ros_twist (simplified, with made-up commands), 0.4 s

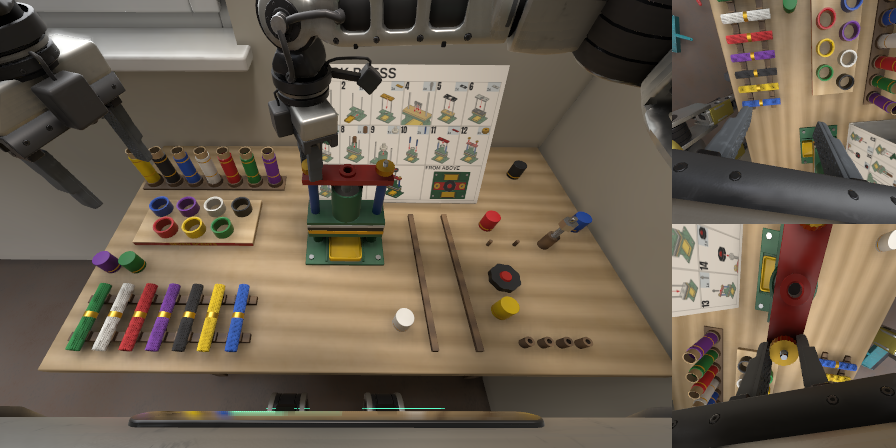R 441 41 228, 0 0 -100, -92 -40 0, 29. L 343 259 309, -1 0 -100, 94 -33 -1, 70. Base. Head 0 55. Camera 112 0 536, 57 0 -82, 0 -100 0

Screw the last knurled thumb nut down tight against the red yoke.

right_twist: {linear: {x: 0.000, y: -0.001, z: 0.002}, angular: {x: 0.00, y: 0.00, z: -0.33}}
right_gripper: {position: 0.018}
left_twist: {linear: {x: 0.000, y: 0.000, z: 0.000}, angular: {x: 0.00, y: 0.00, z: 0.00}}
left_gripper: {position: 0.070}
cmd_vel: {linear: {x: 0.000, y: 0.000}, angular: {z: 0.000}}
head: {pan: 0.00, tilt: 0.00}
